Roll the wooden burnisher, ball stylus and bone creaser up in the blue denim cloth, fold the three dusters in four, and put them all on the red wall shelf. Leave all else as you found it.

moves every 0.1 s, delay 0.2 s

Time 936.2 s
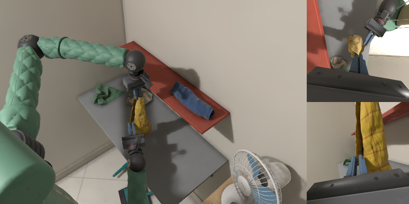C546 R467743446481486597598500519008e479797275 L477701450500600500412500452002e356651481

R500498499500500500497
R500499499
hold
R500498499
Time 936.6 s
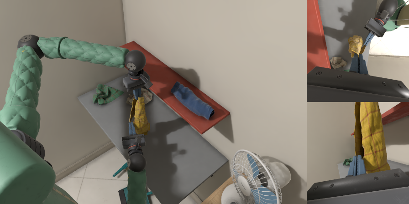C546 R467743446481486597598500519002e479797275 L477701451500600500412500452002e356651481

R500498499
Re506498504
hold
hold
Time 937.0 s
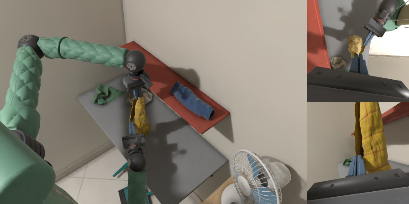C546 R467743446481486597598500519002e479797275 L477701451500600500412500452002e356651481

hold
hold
hold
hold
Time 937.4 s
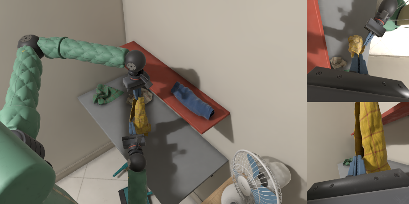C546 R467743446481486597598501519002e480797275 L477701450500600500412500452002e356651481

hold
hold
hold
hold
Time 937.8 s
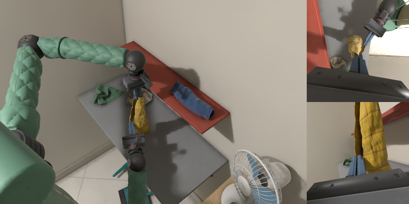C546 R467743446481486597598500519002e480797275 L477701451500600500412500452002e356651481

hold
hold
hold
hold
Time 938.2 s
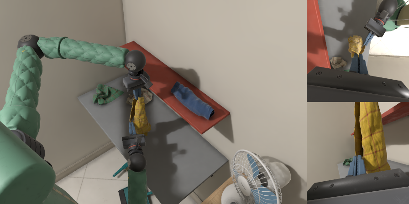C546 R467743446481486597598500519002e480797275 L477701451500600500412500452002e356651481

hold
hold
R499499498500500500510
R498499498500500500512
R498499499
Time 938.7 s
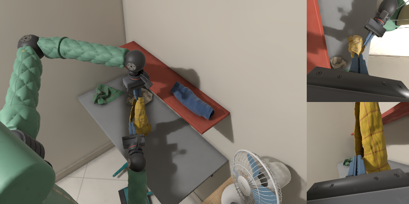C546 R467743446481486597598500519002e480797275 L477701451500600500412500452002e356651481

R498499499501500500511
R497500498
R497500498500500500507
hold
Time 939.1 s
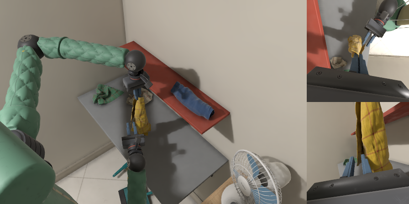C546 R466743446481486597598500519021e479797275 L477701450500600500412500452002e356651481

R498499499
hold
R499499498
hold
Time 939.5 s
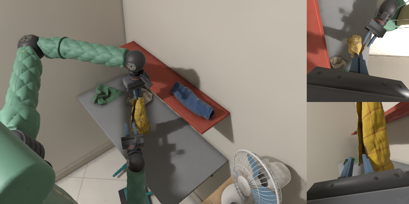C546 R465744446481486597598500519028e479797275 L477701450500600500412500452002e356651481

hold
hold
hold
hold
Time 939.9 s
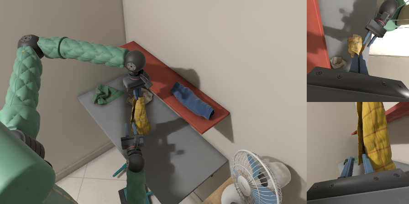C546 R465744446481486597598500519028e478797274 L477701450500600500412500452002e356651481

hold
hold
hold
hold
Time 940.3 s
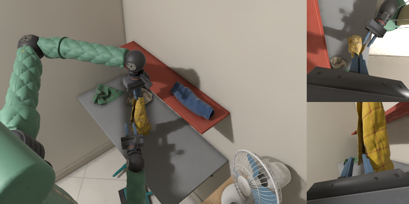C546 R465744446481486597598500519028e478797274 L477701451500600500412500452002e356651481

hold
hold
hold
hold
hold
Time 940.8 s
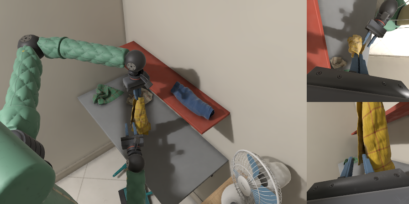C546 R465744446481486597598500519028e478797274 L477701451500600500412500452002e356651481

hold
hold
hold
hold
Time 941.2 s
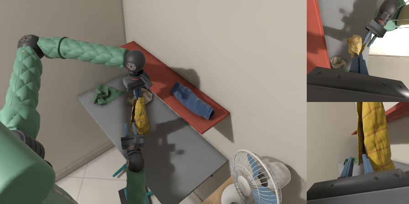C546 R465744446481486597598500519028e478797274 L477701451500600500412500452002e356651481

hold
R500499499500500500492
hold
R499499499
R499500500500500500493
R499500501500500500495
R499499502
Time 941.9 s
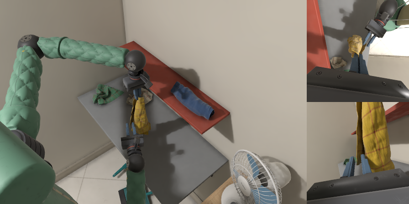C546 R465744446481486597598501519020e478797274 L477701451500600500412500452002e356651481

R499499502
R499499502
R499498502
hold
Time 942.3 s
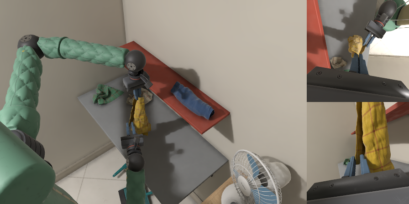C546 R465745447481486597598501519015e478797276 L477701451500600500412500452002e356651481

R500498500
R500498499500500500494
R500498499
hold
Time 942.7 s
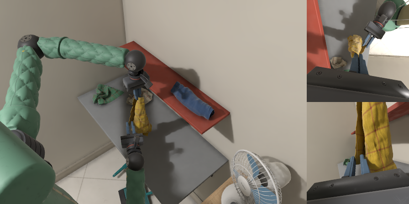C546 R465745448481486597598501519015e478797276 L477701451500600500412500452002e356651481

R500499499501500499497
hold
R499498499500500500497
hold
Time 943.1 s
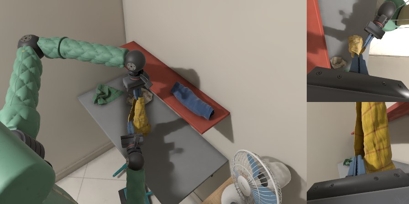C546 R465745449481486597598500519002e479796277 L477701450500600500412500452002e356651481

hold
hold
hold
hold
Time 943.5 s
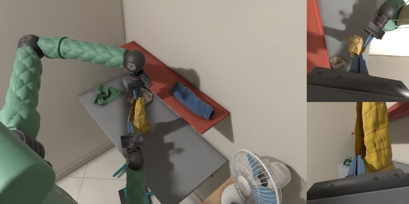C546 R465745449481486597598500519002e478796277 L477701451500600500412500452002e356651481

hold
hold
hold
hold
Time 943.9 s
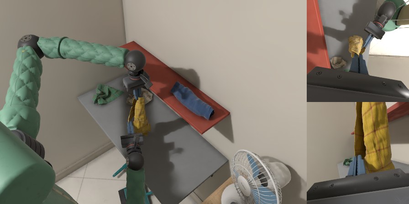C546 R465745449481486597598500519002e478796277 L477701451500600500412500452002e356651481

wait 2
R500498497 L500498498500501500500
R501498496 L499499498500502500500
R501498494499499500500 L498499498500506500500
R502497492499498500500 L497500499501509500500
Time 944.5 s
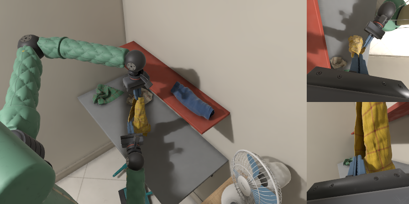C546 R465745448481486597598500519002e478796277 L477701450500600500412500452002e356651481

R502497490499497499500 L497500499501511500500e499499499
R502497489499496499500e527495497 L497501498500513500500
R502497488498496500500e528494496 L497500498500513500500
R502496489498496500500e527492496 L496500498500513500500
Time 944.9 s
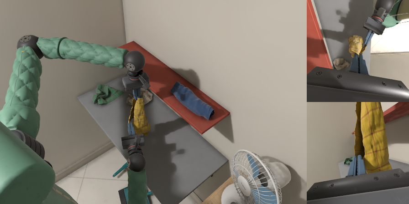C546 R466744446479488597598500521002e482796275 L476702451500600500407500463002e355651480

R503498489498496499500e526494497 L496501498500514500500
R503497489498495499500e529492497 L496501499500514500500
R504496488497494499500e534490498 L497501499500514500500
R504495488496494498500e537487499 L497500498500513500500
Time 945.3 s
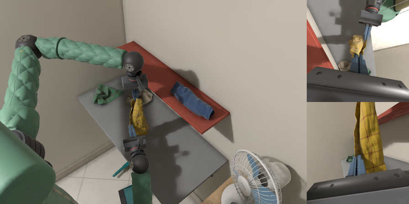C546 R467743442473491596596500527002e492794272 L475702450500600500402500482002e354651480

R505496488495493498500 L497500498500514500500
R504496488495493498500 L497500498500514500500
R505496488494493498500 L496501499500513500500
R504495489494493497500 L496501499500513500500
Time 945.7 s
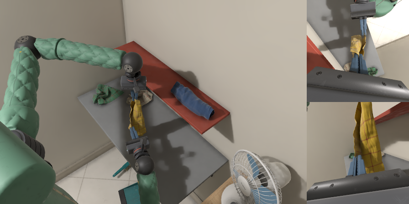C546 R469743437465497594594500535002e505790269 L474703451500600500400500501002e352652480

R504496489495493498500 L496500499500512500500
R504496490496494498500 L497499498500511500500
R503497492497495499500 L498499498500508500500
R501497495 L499499498500505500500
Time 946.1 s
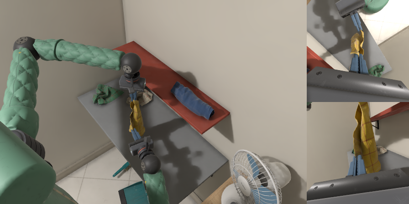C546 R471741433456505590590500544002e519784269 L472704451500600500402500520002e351653480

hold
R499498498
hold
hold
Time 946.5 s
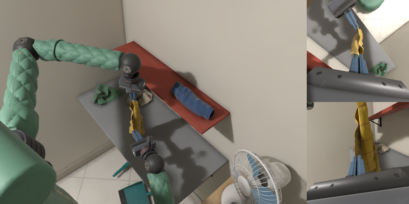C546 R472741431453508588588500547002e525781268 L472705451500600500404500528002e350654479

hold
hold
hold
hold
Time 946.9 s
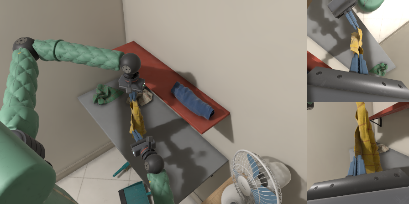C546 R472741431453508588588500547002e525781268 L472705451500600500404500528002e350654479

hold
hold
hold
hold
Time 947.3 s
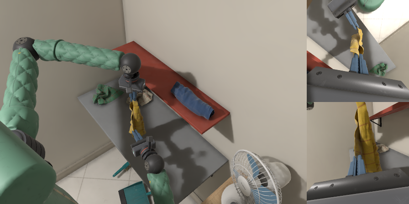C546 R472741431453508588588500547002e525781268 L472705451500600500404500528002e350654479

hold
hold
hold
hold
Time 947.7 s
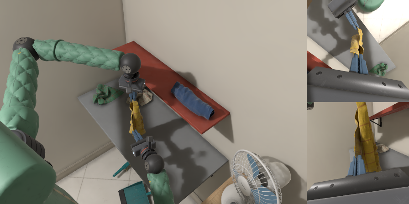C546 R472741431453508588588500547002e525781268 L472705451500600500404500528002e350654479

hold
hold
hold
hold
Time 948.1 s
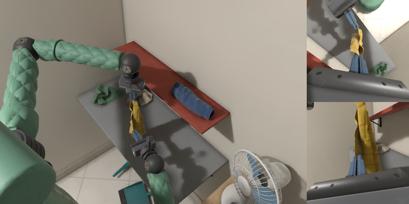C546 R472741431453508588588500547002e525781268 L472705451500600500404500528002e350654479

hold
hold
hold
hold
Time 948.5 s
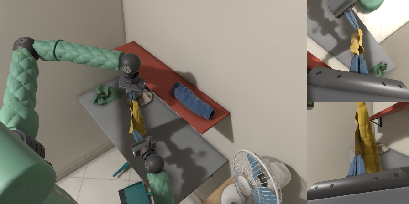C546 R472741431453508588588500547002e525781268 L472705451500600500404500528002e350654479

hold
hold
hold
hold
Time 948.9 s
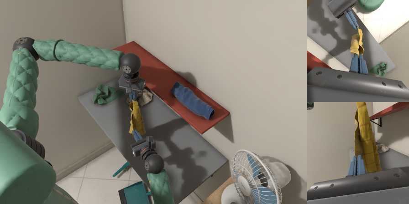C546 R472741431453508588588500547002e525781268 L472705451500600500404500528002e350654479

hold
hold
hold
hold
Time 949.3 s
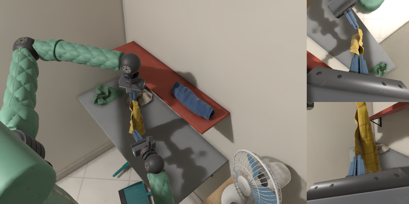C546 R472741431453508588588500547002e525781268 L472705451500600500404500528002e350654479

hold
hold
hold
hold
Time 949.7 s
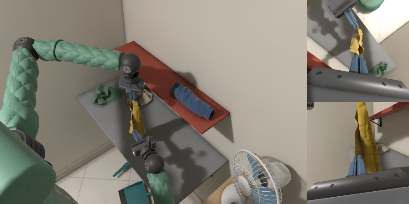C546 R472741431453508588588500547002e525781268 L472705451500600500404500528002e350654479

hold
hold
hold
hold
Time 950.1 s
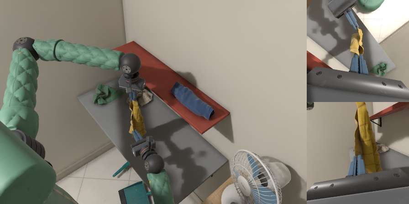C546 R472741431453508588588500547002e525781268 L472705451500600500404500528002e350654479

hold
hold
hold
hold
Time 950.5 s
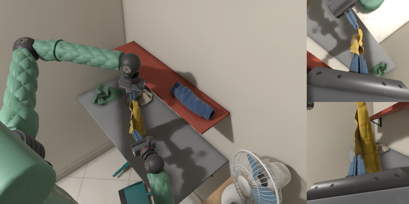C546 R472741431453508588588500547002e525781268 L472705451500600500404500528002e350654479

R500498498499499499500 L499499498501502499500
R501497496498498498500 L499499498501504499500
R503495494497497497500 L498500498500509499500
R505494492496496496500 L497501498500513499500
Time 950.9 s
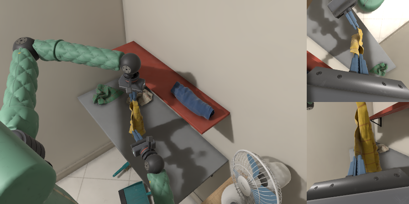C546 R472741431453509588588500548002e525781268 L472705451500600500404500528002e350654479

R506494490495495495500 L495502498501516499500
R507493489494494494500e533476506 L494502498501518498500
R507493489494494493500 L495502497501519498500
R507492489493494493500 L495503497501519498500
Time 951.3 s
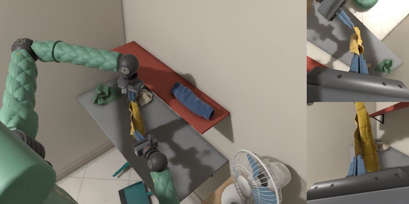C546 R474739429449516584585498552002e533776269 L471706450502600501410501544002e348655479

R507493489493494494500 L495503497501519499500
R507492489493494494500 L495503497500519498500
R506493490493496493500 L495502498500519498500e493502498
R506493491493498493500 L495502498501519498500e494500498
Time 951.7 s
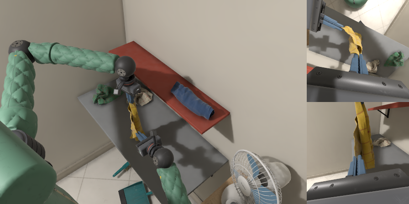C546 R477737425444529578580496559002e545766270 L469708450504600501426503567002e344657478

R505492491493499493500 L495502497501519498500
R505492492493500492500 L495503496501519498500
R504493493493501492500 L495503497501519498500
R504493493492501493500 L496503497502519498500
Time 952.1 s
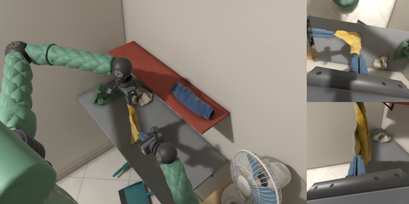C546 R480734421445542572578494563002e553758273 L467709450507600500447504585002e340657477

R504492492492501492500 L496503497502519497500
R504492492493500492500 L497503497502519497500
R504493492493500493500 L496504497501518498500
R505492492492501492500 L496504497501519498500
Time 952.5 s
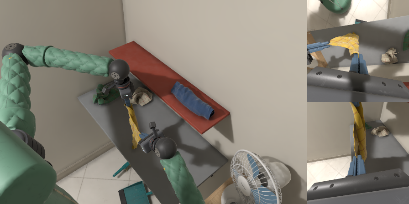C546 R482732419452556568578492562002e558750277 L465711449511599500473503596002e336659475

R505492492492501492500 L496503497502519497500
R504493493493501492500 L496503497502519497500
R504493494493501492500 L496503497502519497500
R503492494493501492500 L496504497502519497500
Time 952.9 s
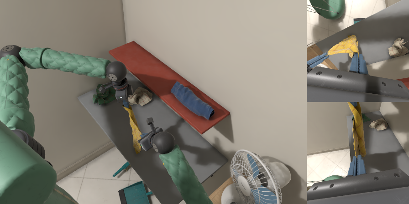C546 R484729416459568561578490562002e563742282 L464714448514599498500502600002e333661474

R502492494493501493500 L497504497502518497500
R502493495492501493500 L497503497502518497500
R503493495492501492500 L497503497502518496500
R503492495493501492500 L497503497503519495500
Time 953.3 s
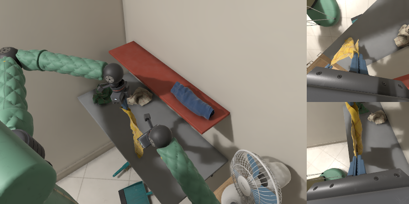C546 R486727414468577555577488562002e567734288 L462716448517598497527499596002e329662472

R502491495493501492500 L498504497503519495500
R502492495493502492500 L498503496503518495500
R503492494493502492500 L498503496503518495500
R503492494493501492500 L497503497503518495500
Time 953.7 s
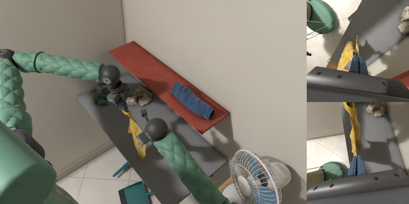C546 R487724413478586547577486562002e570725295 L461718447522597495551493586002e325664470

R503492495493501492500 L497504497502517495500
R502494496494501493500 L498503497502514496500
R501495496496501496500 L498501498502510497500
R501496497498500498500 L499499498501506498500
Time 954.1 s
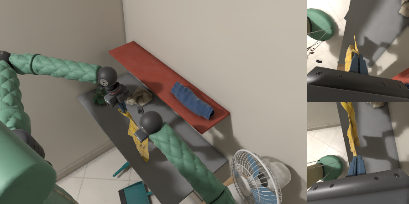C546 R488722411490592538577483562002e571716302 L460720446528596492570485570002e321665468

R501497498499500499500
L500499498
hold
hold
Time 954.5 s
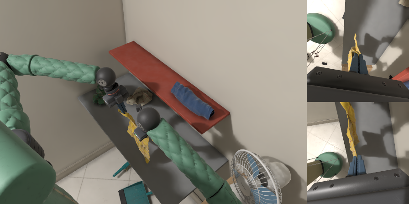C546 R489721411494594534576483562002e571712304 L460721446530595491576482562002e319665467

R499499498
hold
hold
L500498498501501500500
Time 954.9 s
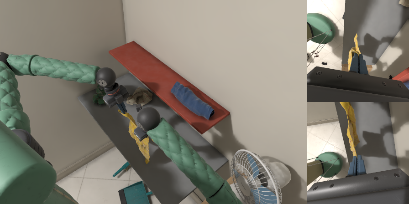C546 R488721411494594534576483562002e571712305 L460721446530595491576482562002e319665467

hold
hold
hold
hold
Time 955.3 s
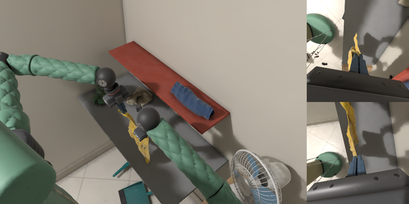C546 R488721411494594534576483562002e571712305 L460721446530595491577482561002e319665467

hold
hold
hold
hold
